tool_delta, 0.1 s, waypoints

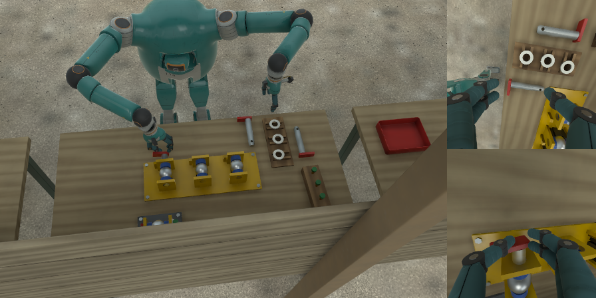R -222 1473 826, 24 97 -3, 96 -24 18, 20, tips 0 -19 146, 12 18 147, -12 18 147. L 227 1355 1001, 0 100 0, 22 0 -98, 74, tips 0 46 145, 12 -45 147, -12 -45 147. Base. Camera 1558, 2 87 49, 100 -2 0

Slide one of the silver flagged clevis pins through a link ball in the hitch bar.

R481498501500499499499t500500500i500500500m500500500 L500501500500500500501t500500500i500500500 B499500500
